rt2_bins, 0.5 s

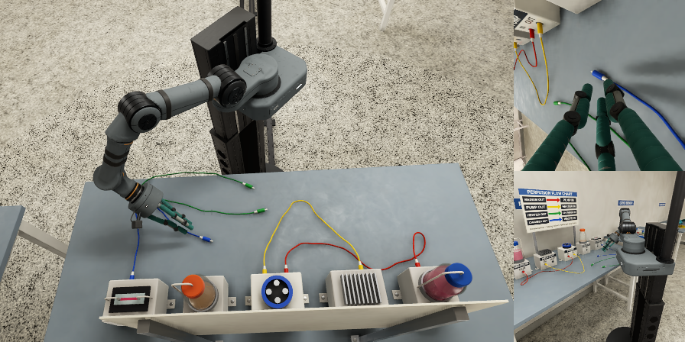R 186 -525 68, 66 23 -71, -5 -94 -35, 22. Base. Camera 668 -635 1122, -37 35 -86, 74 67 -5

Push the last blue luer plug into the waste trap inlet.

0 135 134 119 129 128 136 211 128 128 128
